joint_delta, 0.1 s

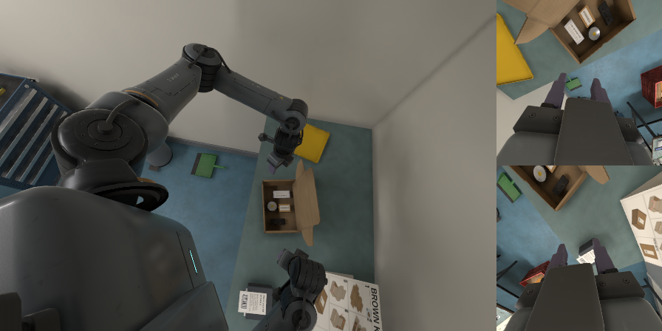R joints -19 -5 -20 119 -32 -103 15, 284 -56 1119, 1 8 -100, 55 -83 -6, 50. L joints 56 51 -82 98 -73 -17 60, 407 269 1106, -6 -8 -100, -95 -31 8, 49. Torso joints 757. Base. Head 66 69. Camera 182 51 1864, 15 33 -93, 91 -41 0

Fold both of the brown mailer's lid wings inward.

R499500500500500501500500 L515472496439500521408500 B500500500 E499500
